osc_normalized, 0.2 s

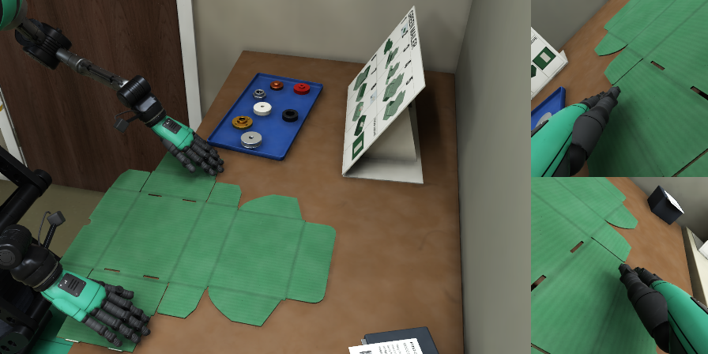R 432 -233 767, 1 0 -100, 100 -1 1, 30, tips 55 104 74, 26 143 97, 4 153 102, -18 145 97, -40 123 85. L 431 235 769, 0 0 -100, -99 11 0, 29, tips 56 -104 74, 26 -143 98, 4 -153 102, -17 -145 98, -39 -120 89. Base. Camera 887 -799 1656, -17 75 -64, 97 22 0

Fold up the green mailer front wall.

[0.000, -0.004, 0.039, 0.000, 0.000, 0.000, 0.43, 0.000, 0.000, 0.000, 0.000, 0.000, 0.000, 0.000, 0.000, 0.000, 0.000, 0.000, 0.000, 0.000, 0.000, 0.000, -0.004, -0.008, 0.030, 0.000, 0.000, 0.000, 0.40, 0.000, 0.000, 0.000, 0.005, -0.005, -0.012, 0.000, 0.000, 0.000, 0.000, 0.000, 0.000, 0.000, 0.000, 0.000, 0.000, 0.000, 0.000]
